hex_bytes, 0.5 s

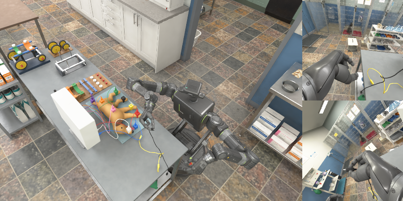R 49 1035 665, 49 12 -86, -87 8 -48, 0, tips 13 37 124, 20 58 125, 6 45 63, -10 43 56, -22 42 51. L 259 1193 506, -60 74 30, 45 1 89, 15, tips 15 -26 124, 15 -68 126, 6 -43 74, -10 -40 66, -21 -39 59. Base. Camera 1446, 3 76 65, 100 -5 0

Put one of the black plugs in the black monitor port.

DDA78D769989A727A8FFF8208097FC800800800800800800800800800800800800800800800800800800D7C800800800800800800800800800800800800800800800800800800
